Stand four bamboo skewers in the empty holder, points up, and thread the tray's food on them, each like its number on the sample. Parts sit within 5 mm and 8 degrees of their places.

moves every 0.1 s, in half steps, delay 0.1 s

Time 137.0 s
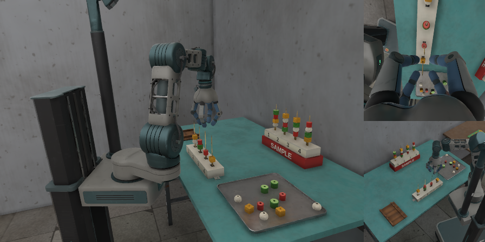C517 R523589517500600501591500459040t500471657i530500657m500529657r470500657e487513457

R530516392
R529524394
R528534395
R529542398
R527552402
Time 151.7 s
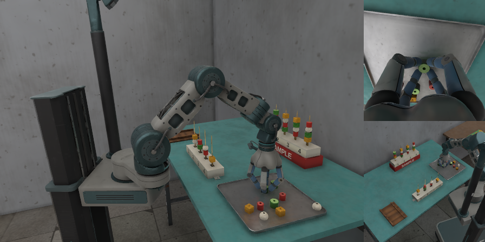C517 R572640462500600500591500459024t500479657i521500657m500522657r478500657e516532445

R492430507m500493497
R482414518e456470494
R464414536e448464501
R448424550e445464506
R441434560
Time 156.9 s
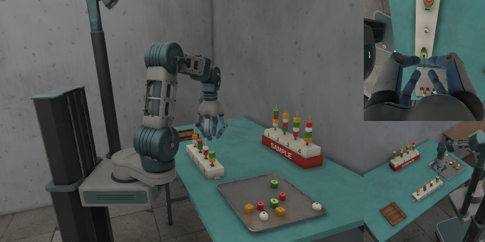C517 R526597505501600501591500459034t500473657i526500657m500526657r473500657e485513450

R555474445m500501500
R568510431
R572532429
R572544429
R569548430
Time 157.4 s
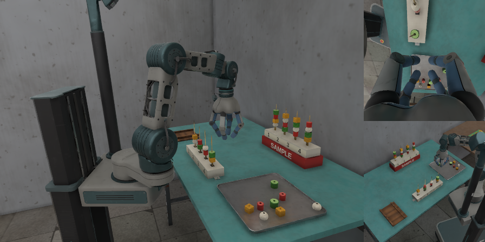C517 R542596490500600500591500459036t500473657i527500658m500527657r473500657e487513446

R569548430
R568548431
R568548431
R568548431e547530488
R566548430
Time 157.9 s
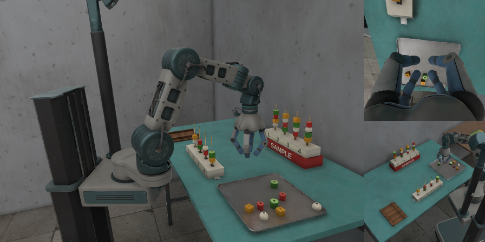C517 R560608472500600500591500459036t500473657i527500658m500527657r473500657e497517444

R566550430
R567550433
R566550435
R559554440
R548560453
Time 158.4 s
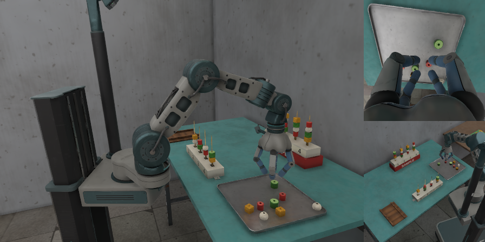C517 R576620455500600500591501459036t500473657i527500658m500527657r473500657e512527440

R530556472
R513544487
R504524497
hold
R499500502
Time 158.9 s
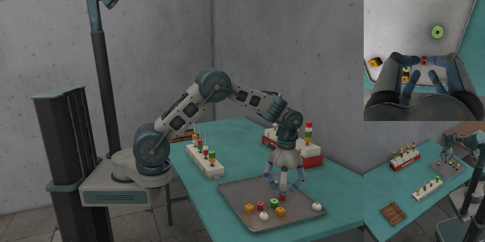C517 R584633448500600500591500459036t500473657i527500658m500527657r473500657e521534439

hold
R500502500
R500514500
R500528500499500502500
R500534500
R499528502
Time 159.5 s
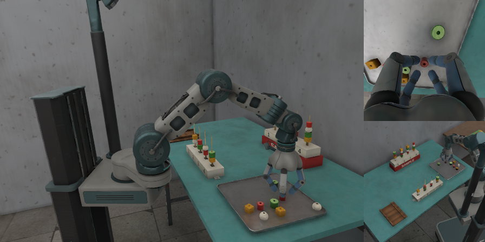C517 R584636448500600500591500459036t500473657i527500658m500527657r473500657e522535439

R499516502
R500504500
hold
hold
Rt500505500i495500500m500495500r505500500
hold
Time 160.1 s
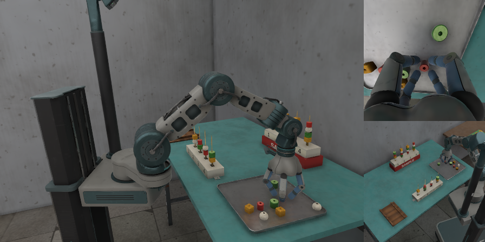C517 R584640448500600500591500459036t500473657i527500658m500527657r473500657e523537439

Rt500505500i495500500m500495500r505500500
Rt500505500i495500500m500495500r505500500
Rt500503499i495500498m500496498r504500498
Rt500503500i497500500m500497500r503500500
R500496500t500502499i496500498m500496498r504500498
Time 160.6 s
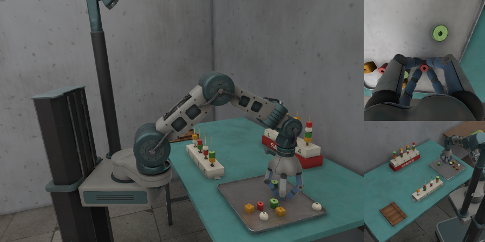C517 R584640448500600500591500459022t500480657i520500658m500521657r479500657e523537439

R500478500t500505498i492500497m500492497r508500497
R498454504i491500496m500491496r509500496
R489430517e469474500
R478418534
R461428559
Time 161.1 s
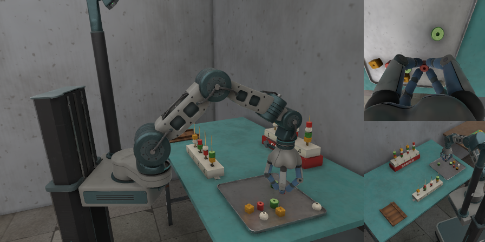C517 R583631450500600500591500459019t500481657i519500657m500519657r481500657e519533439

R450448582r507500497
R443462592
R443464592
R443464590
R443464592
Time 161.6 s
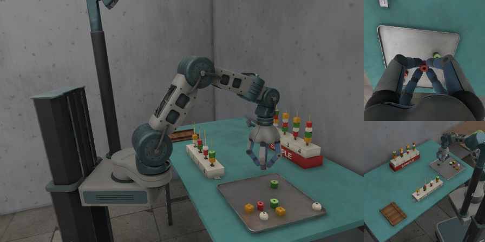C517 R570616470500600500591500459019t500481657i519500657m500519657r481500657e508524446

R441464591
R441462591
R443462590
R443464590
R443464592
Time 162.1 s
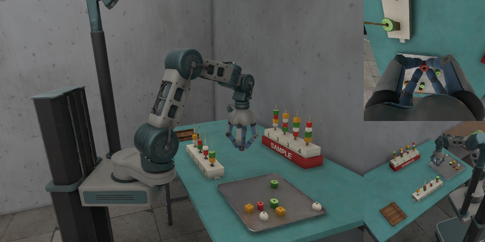C517 R554607494500600500591500459019t500481657i519500657m500519657r481500657e499518454

R443464592
R443464592
R443464590
R443462592
R443464592e496508543
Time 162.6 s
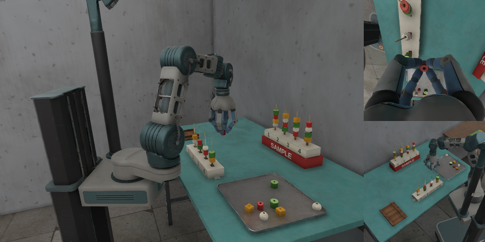C517 R539597518500600500591500459019t500481657i519500657m500519657r481500657e496516463

R443466592
R442468589
R442470594
R442474594
R443480592
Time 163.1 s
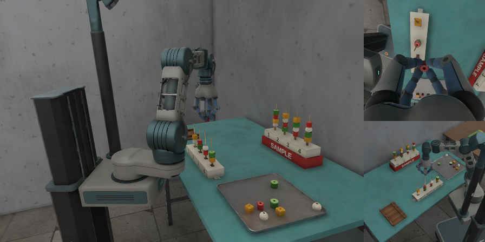C517 R523588543500600500591500459019t500481657i519500657m500519657r481500657e495518477

R445484587
R454492569
R469496547
R487498522
hold
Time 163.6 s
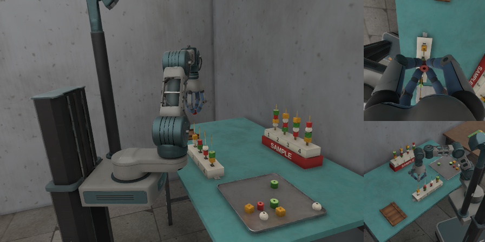C517 R510584563500600499591500459019t500481657i519500657m500519657r481500657e493521493

R500500500
hold
hold
hold
R501500498501500498500
hold
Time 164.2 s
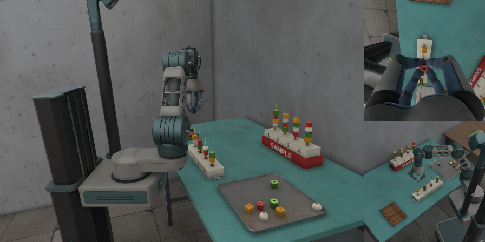C517 R509584564500600500591500459019t500481657i519500657m500519657r481500657e493521494

R498500499
hold
hold
R498518499
R498536499
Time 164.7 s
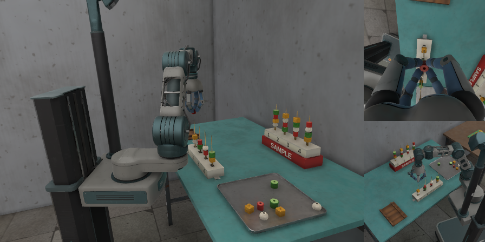C517 R509584564500600500591500459019t500481657i519500657m500519657r481500657e493521493

R498544499499500502500
R500544500
R500548500
R501556498
R500570500e503518504
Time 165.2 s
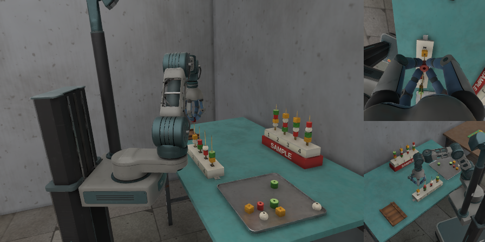C517 R509595564500600500591500459019t500481657i519500657m500519657r481500657e493522494

R500578500e504524506
R500566500
R500544500
R500522500
hold
